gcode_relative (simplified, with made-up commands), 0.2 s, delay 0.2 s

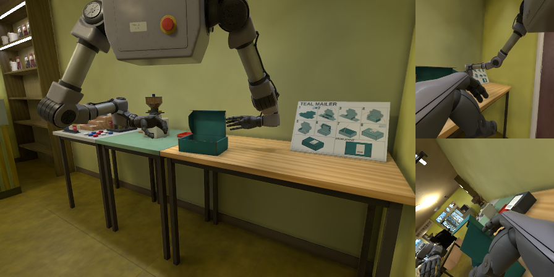R 485 -206 945, -52 85 -11, 86 52 0, 78, tips 15 0 125, 25 93 126, 5 94 125, -15 95 122, -37 90 109. L 214 121 933, -47 -64 -61, -48 76 -44, 48, tips 15 -16 124, 23 -79 125, 5 -78 125, -14 -79 122, -35 -79 109. Base. Camera -707 -250 1110, 97 15 -21, 15 -99 -2

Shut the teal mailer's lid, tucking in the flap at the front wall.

T1 G91 G1 X4.6 Y16.6 Z0.1 A0.1 B0.0 C-2.2 S75.0
T1 M100 (thumb) -0.3 4.1 0.0
T1 M100 (index) -0.1 -2.2 0.0
T1 M100 (middle) 0.0 -2.2 0.0
T1 M100 (ring) 0.1 -3.5 0.0
T1 M100 (little) 0.6 -2.1 0.7
T2 G91 G1 X0.0 Y0.0 Z0.0 A0.0 B0.0 C0.0 S48.1
